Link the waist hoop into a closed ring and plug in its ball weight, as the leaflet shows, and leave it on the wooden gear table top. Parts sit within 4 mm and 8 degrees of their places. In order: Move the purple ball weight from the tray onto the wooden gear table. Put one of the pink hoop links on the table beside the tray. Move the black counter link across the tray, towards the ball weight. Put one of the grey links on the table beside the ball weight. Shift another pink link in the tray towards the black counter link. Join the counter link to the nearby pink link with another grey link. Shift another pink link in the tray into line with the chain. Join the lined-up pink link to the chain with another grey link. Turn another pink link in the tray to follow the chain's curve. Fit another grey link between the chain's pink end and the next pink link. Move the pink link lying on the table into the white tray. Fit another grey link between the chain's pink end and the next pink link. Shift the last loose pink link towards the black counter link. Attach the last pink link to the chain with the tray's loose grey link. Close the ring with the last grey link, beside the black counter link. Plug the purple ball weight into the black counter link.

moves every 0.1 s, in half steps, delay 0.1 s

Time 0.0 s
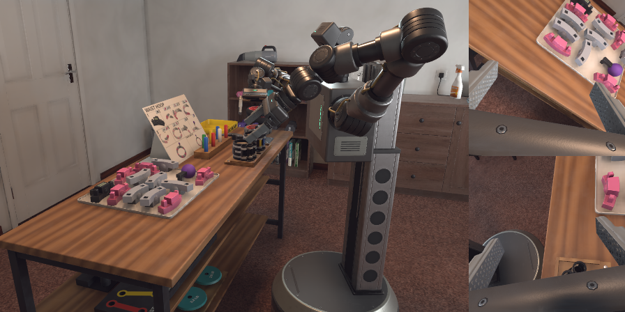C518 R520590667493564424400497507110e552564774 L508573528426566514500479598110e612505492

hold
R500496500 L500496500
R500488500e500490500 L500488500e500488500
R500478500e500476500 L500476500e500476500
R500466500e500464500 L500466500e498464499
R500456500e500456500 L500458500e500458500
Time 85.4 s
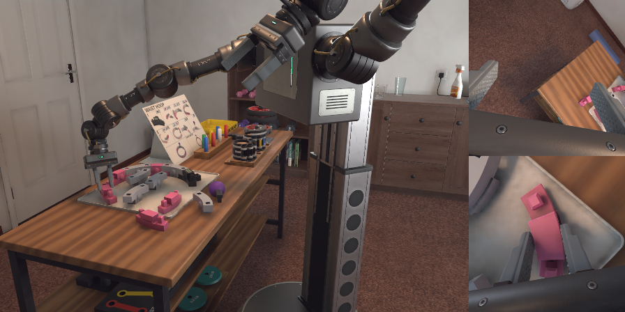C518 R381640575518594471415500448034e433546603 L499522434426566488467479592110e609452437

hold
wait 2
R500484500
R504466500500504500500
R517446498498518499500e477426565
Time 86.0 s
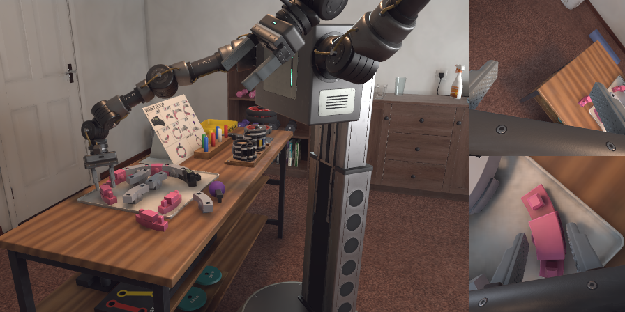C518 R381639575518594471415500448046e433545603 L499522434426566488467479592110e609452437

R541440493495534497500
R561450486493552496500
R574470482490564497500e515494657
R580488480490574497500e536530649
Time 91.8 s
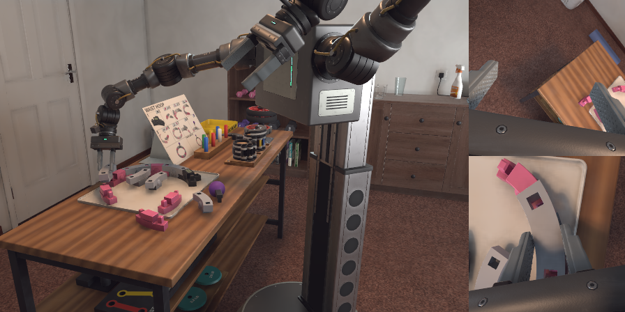C518 R375630596501589454400501499033e433539636 L499522434426566488467479592110e609453437

R500512500
hold
R500500500
hold
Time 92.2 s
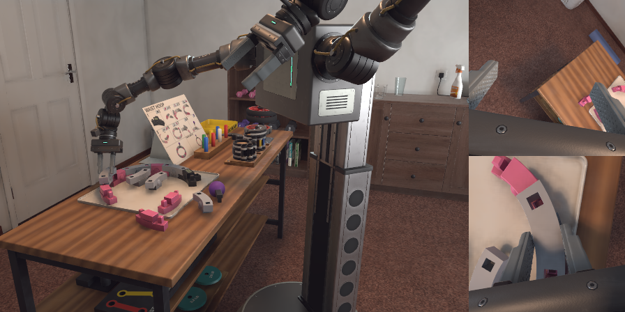C518 R375633596500589454400500500033e433541633 L499522434426566488467479592110e609453437

hold
R500502500
R500506500
R500508500
R500510500
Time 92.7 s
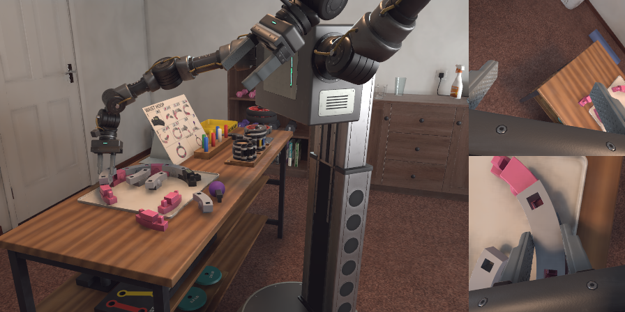C518 R375634596501589454400500500033e433542633 L499522434426566488467479592110e609453437

R500510500
R502512501
R502512501
R500512500
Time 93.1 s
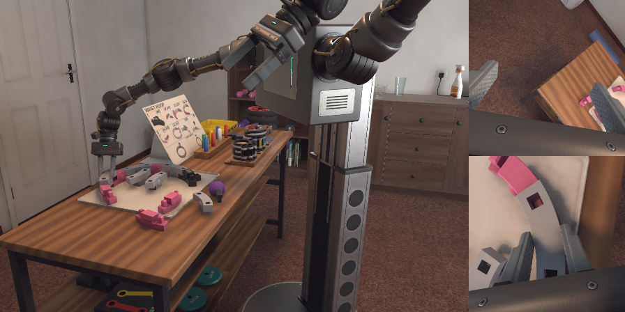C518 R375636596501589454400500500033e433543632 L499522434426566488467479592110e609453437

R499512502
R501512503
R501512503500498500500
R502512501
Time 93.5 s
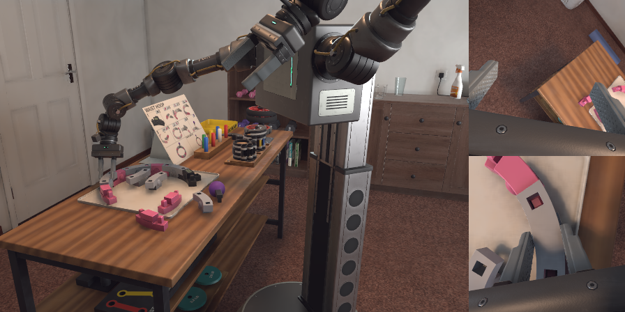C518 R375638596501589454400500499033e434545630 L499522434426566488467479592110e609453437

R500508500
R500504500
R500502500500500500513
hold
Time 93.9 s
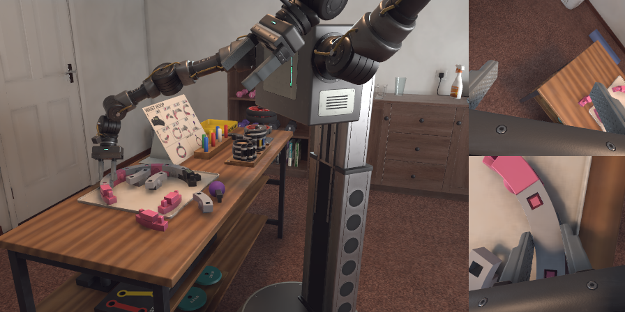C518 R375640596501589454400500499033e434547628 L499522434426566488467479592110e609453437

hold
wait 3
R500486500
R502470497500504500500
R511450485500514500500
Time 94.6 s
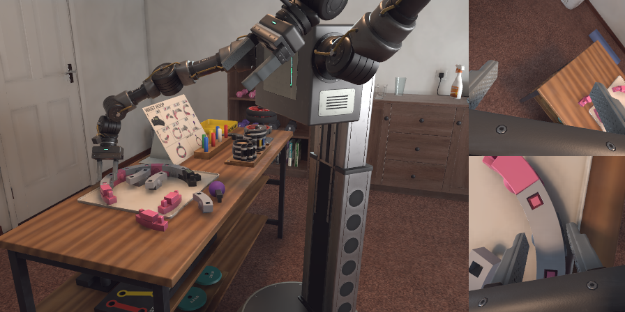C518 R375639596501589454400501499046e434547629 L499522434426566488467479592110e609453437

R526444466500528500500
R541452443500548500500
R554470420500566500500
R564486405500580500500
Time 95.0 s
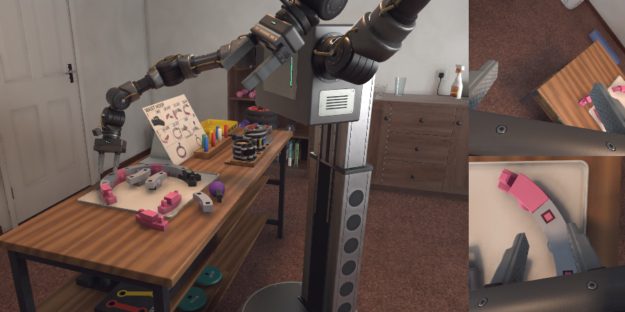C518 R379630590493589455401500516046e436540645 L499522434426566488467479592110e609453437

R570494399500586500500
R574498397500588500500
R577500396500590500500
R575502402500588500500
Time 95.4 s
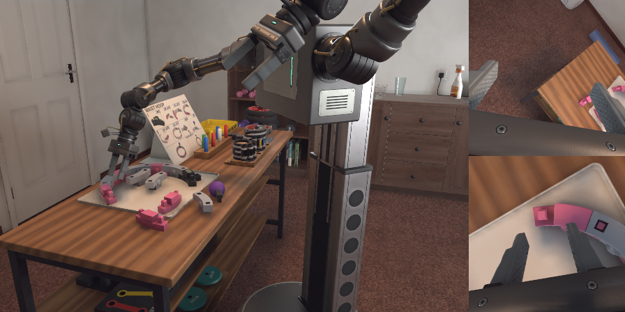C518 R392628572470589466425500566046e439546648 L499522434426566488467479592110e609453437

R574502404500586500500e475532356
R572502412501582498500
R568500416503576499500
R568502419503572499500e496470303
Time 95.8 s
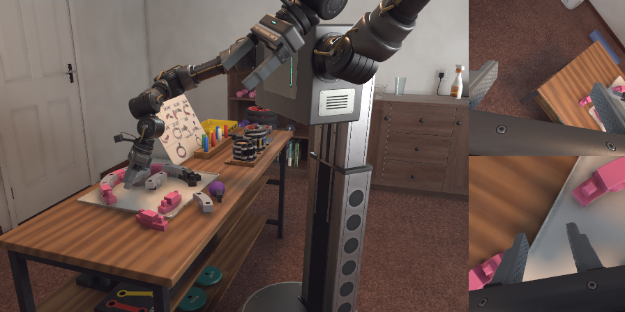C518 R407628554457589486472501596046e435552623 L499522434426566488467479592110e609452437

R568502419503574499500e503418286
R565496424503576499500e522398285
R563496428503576499500e550422304
R562496430502570501500e568446329
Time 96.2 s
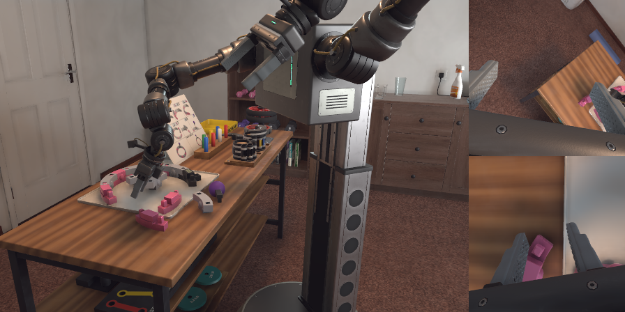C518 R420629538456590508520501598046e437542585 L499522434426566488467479592110e608452437

R549496445502556501500e563470379
R534498464500536500500e546486427
R515498485501518498500e523494467
hold
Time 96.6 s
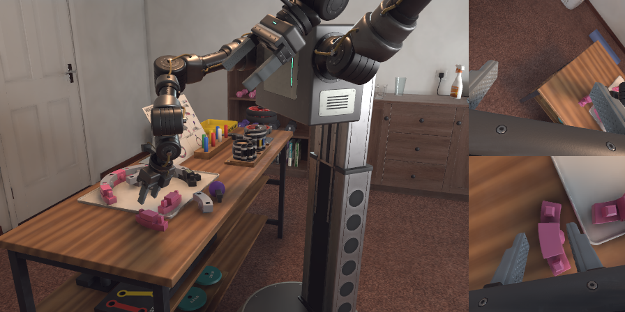C518 R431628526462589525556500583046e449535558 L499522434426566488467479592110e608452437

hold
hold
R500500500
R500506500
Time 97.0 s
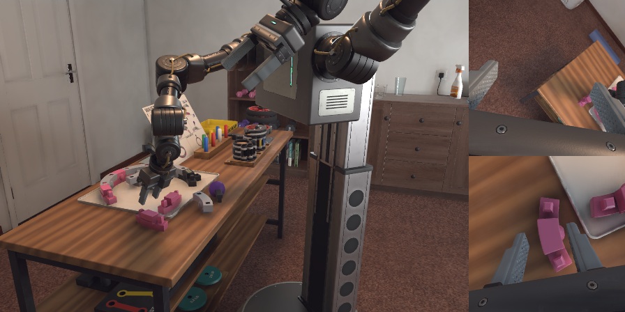C518 R431628526463589526557500582046e449535558 L499522434426566488467479592110e608452437

R499516502e504504497
R499534502e509508491
R499552502e515522485
R500556500
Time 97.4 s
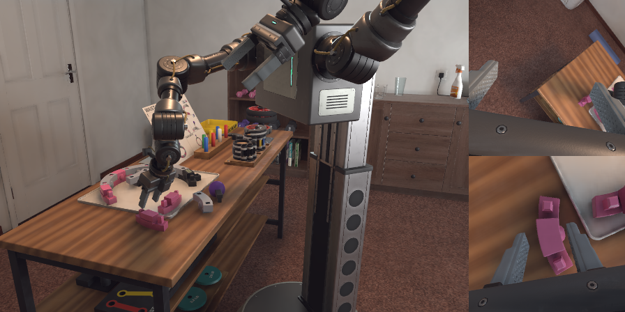C518 R431634526463589526557500582046e451537556 L499522434426566488467479592110e609452437

R501546498
R500528500
R502516501
hold
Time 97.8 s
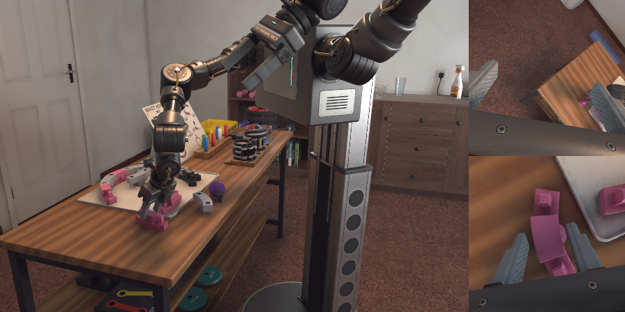C518 R431641526463589526557500582046e453542555 L499522434426566488467479592110e609453437

hold
hold
R500500500500500500460
R499500502500500500460
R499500502500500500460
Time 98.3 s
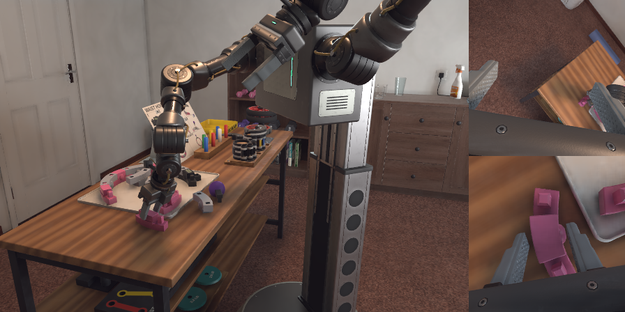C518 R431641526463589526557500582044e453542555 L499522434426566488467479592110e609453437

R500500500500500500463
hold
hold
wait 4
R499484502
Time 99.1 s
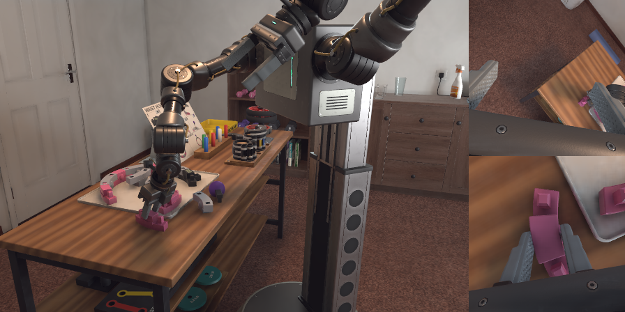C518 R431641526463589526557500582033e453542555 L499522434426566488467479592110e609453437

R499464502
R499438502e481448510
R497424505500498500500e479428509
R489434524500486500500e467428525
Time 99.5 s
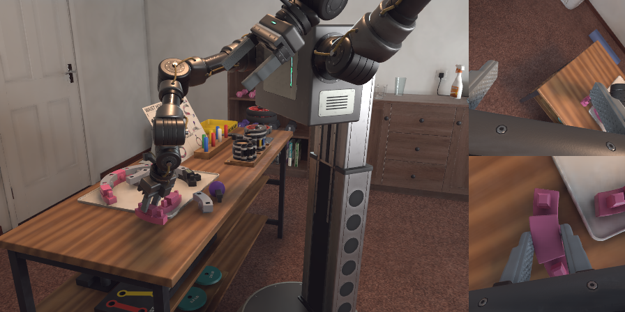C518 R431633526463589525557500582033e451538556 L499522434426566488467479592110e609453437

R476462546500472500500e456444551
R460486579500454500500
R448496601501440498500
R446500612501434498500e427476654
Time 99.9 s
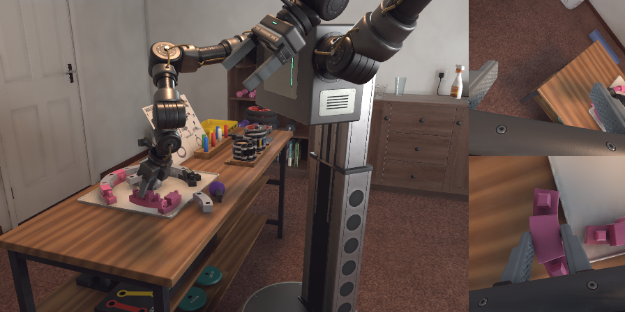C518 R425626536458589517537500593033e443526565 L499522434426566488467479592110e609452437

R453502604500438500500e441500666
R467514575500456500500e461524639
R479530546500472500500e481532590
R489550519e495542541
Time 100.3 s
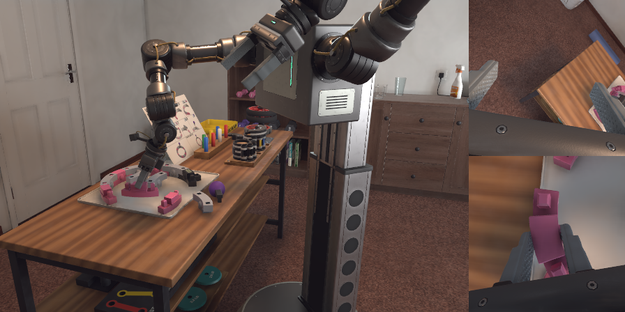C518 R417628554455590501502500600033e431524595 L499522435426566488467479592110e609453437

R497562505e504558518
R501554498e507558508
R502540501e506546510
R499518502
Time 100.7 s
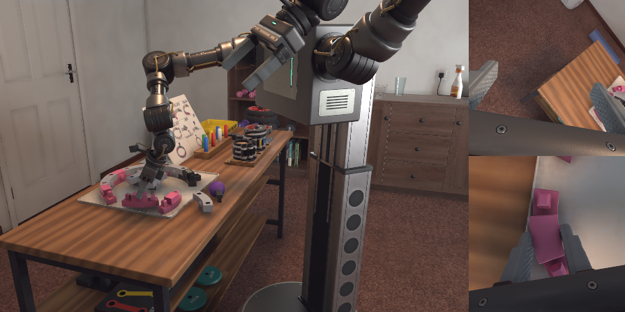C518 R416638556455589500498499600033e431535600 L499522434426566488467479592110e609453437

hold
hold
hold
hold
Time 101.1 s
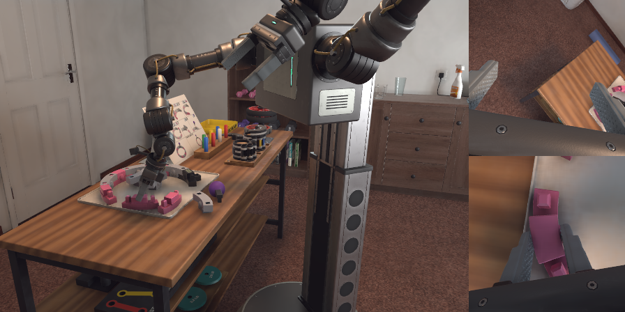C518 R416640556455589500498500600033e432537601 L499522434426566488467479592110e609452437

R500500500500498500513
hold
hold
hold
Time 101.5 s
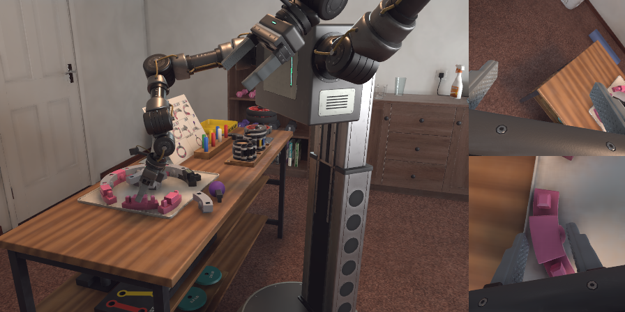C518 R416640556455589499497500600046e432537601 L499522434426566488467479592110e609452437

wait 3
R501486503500502500500
R500468504500506500500
R500446516500518500500
R500436532500536500500
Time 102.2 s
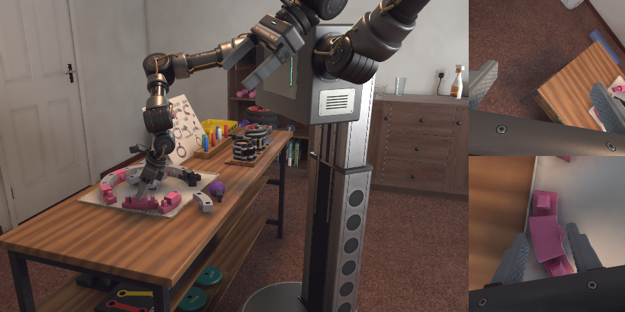C518 R416637556455589500499500600046e431536602 L499522434426566488467479592110e609452437

R504448555499560497500e497460489
R505470574499582497500e499464481
R507488586500598496500e499464481
R506496591499604497500e499466490
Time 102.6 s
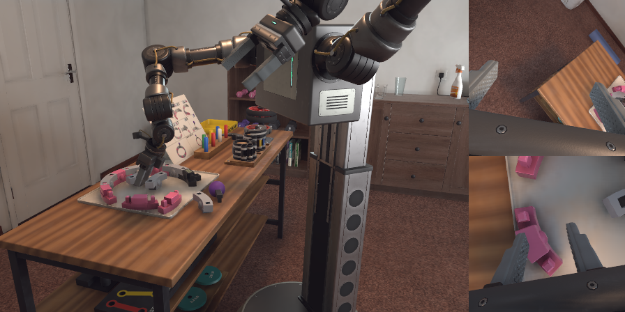C518 R417628565459590514534500594046e430528601 L499522434426566488467479592110e609452437

R508500592499606497500e497478510
R511500591499606497500e496490532
R511500591497606498500e493494544
R512502585497604498500e495500559
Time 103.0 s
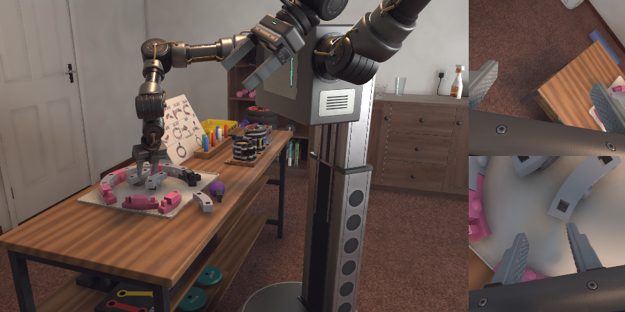C518 R418627585482591537590500543046e429524605 L499522434426566488467479592110e609452437

R511502579498598499500e496504564 Le502506497
R512500569498588499500e497498558
R508500551497564501500e497488542
R505500532497542501500e499494531
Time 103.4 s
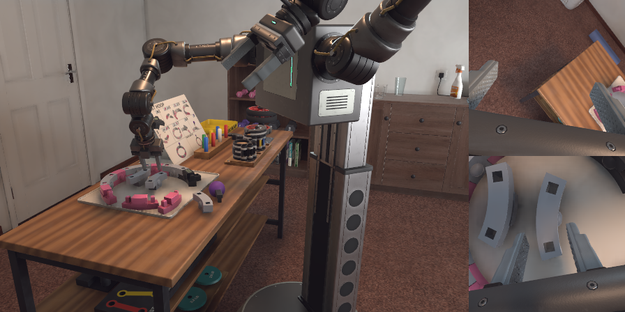C518 R420627598505592539599500488046e429524614 L499522434426566488467479592110e609453437

R501500514500520500500
hold
hold
hold
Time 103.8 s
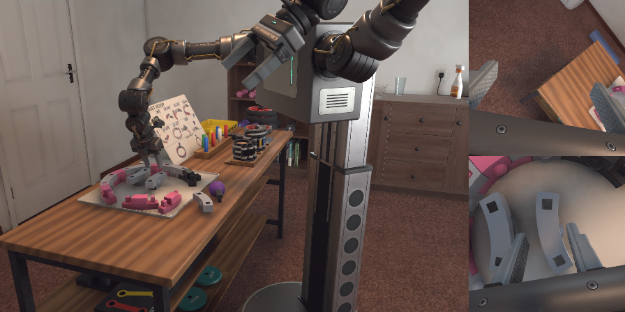C518 R421628602513592537595500468046e429523618 L499522434426566488467479592110e608452436

hold
R500508500
R500522500
R500544500
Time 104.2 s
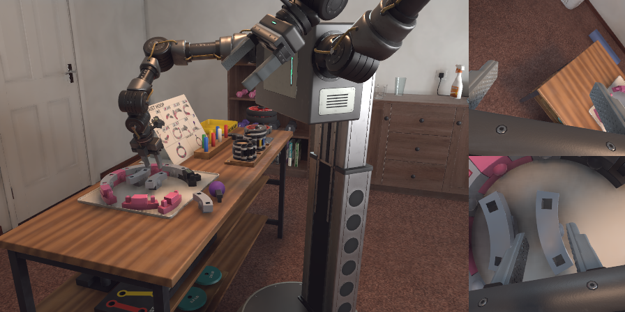C518 R421628602512592537595500468046e429523617 L499522434426566488467479592110e608452436

R500556500
R502552501
R500538500
R500520500
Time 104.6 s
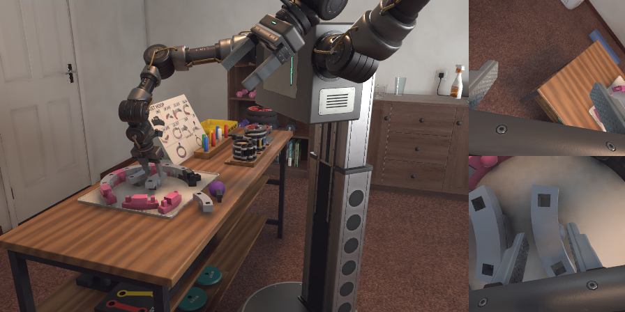C518 R421637602513592537595500469046e430530615 L499522434426566488467479592110e608452436

hold
R500502500
R500500500500500500460
R500500500500500500460
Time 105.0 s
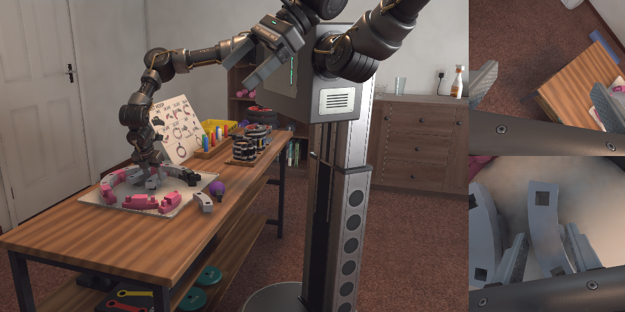C518 R421640602512592537595500469046e430532614 L499522434426566488467479592110e608452436

R500500500500500500460
R500500500500500500465
hold
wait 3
R500484500
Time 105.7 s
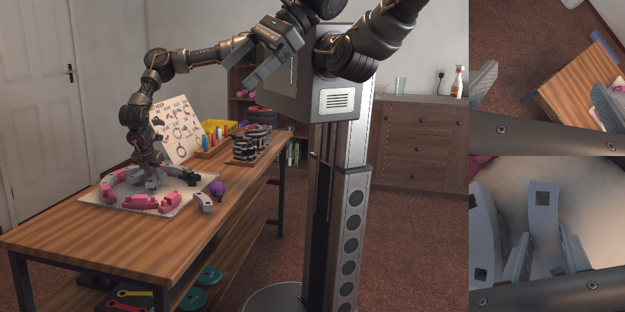C518 R421640602512592537595500469033e430533614 L499522434426566488467479592110e608452436

R500466500
R498440499499498502500
R499430497500492500500
R494440485500474500500e496450495
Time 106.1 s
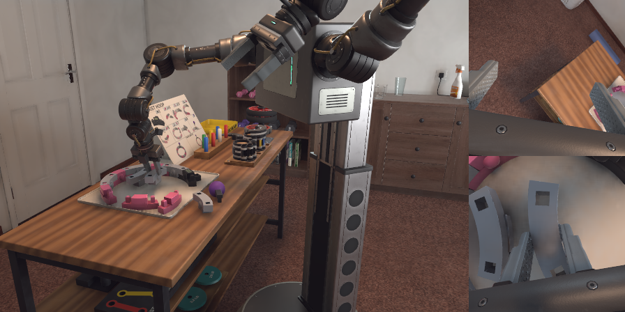C518 R420630602511592537596501470033e429526617 L499522434426566488467479592110e608452436

R490466469501454498500e497464464
R483486449500426500500e497472443
R477494434500406500500
R477500427500394500500
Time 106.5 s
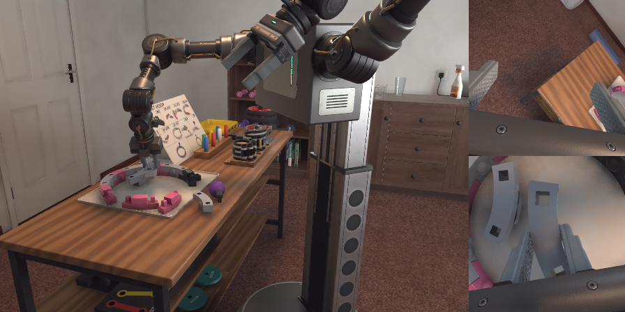C518 R418626595498592539600500505033e429520612 L499522434426566488467479592110e609453436

R476500425500392500500e502496460
R478500428500398500500e500502479
R482500435500406500500e499512502
R485500448500428500500e498510508
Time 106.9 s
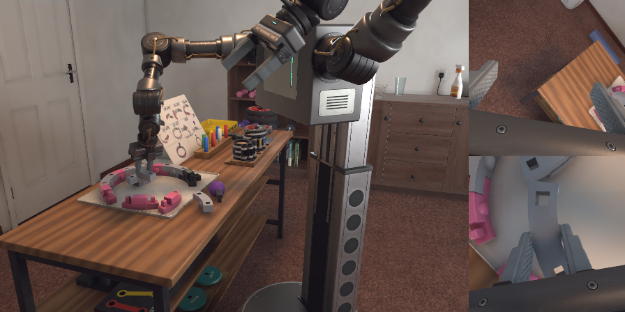C518 R414626581474592529573500568033e429519603 L499522434426566488467479592110e609453437

R492500466500454500500
R495498484499478502500
R498500495
hold
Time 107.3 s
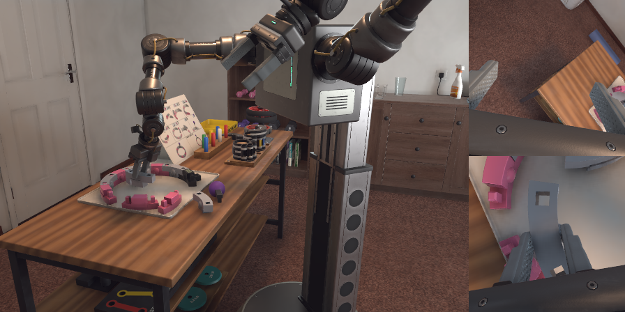C518 R412626575466592520550500586033e429520604 L499522434426566488467479592110e609453437

R500500500500500500500
hold
R495500497
R485500489
R467500472
R448500455e504522477
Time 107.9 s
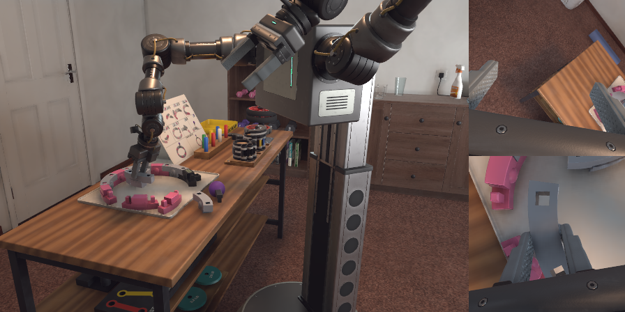C518 R411626574466592520550500586033e429520604 L499522434426566488467479592110e609453437

R435500445
R434504447
R446514458
R467526472
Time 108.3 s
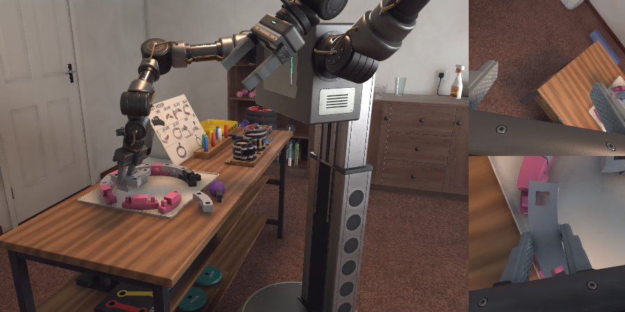C518 R398627564466592520550500586033e431525595 L499522434426566488467479592110e608453436

R487532490
R497528498
R498518499
hold
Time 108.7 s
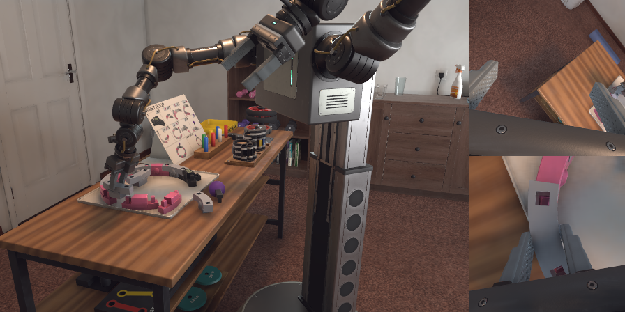C518 R396632561466592520550500586033e432529593 L499522434426566488467479592110e608453436

R500500500
hold
hold
hold
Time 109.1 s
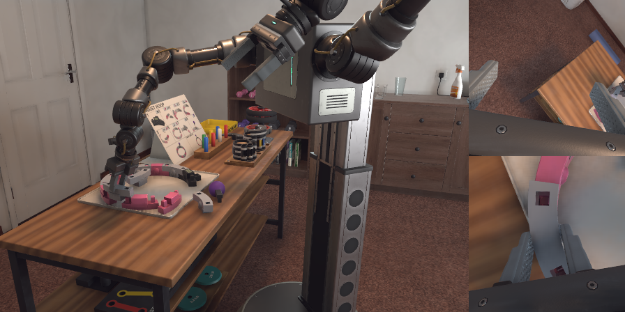C518 R396633561466592520550500586033e432530592 L499522434426566488467479592110e608453436

hold
R500502500
R500504500
R500508500e501516507
R499510502e501518507
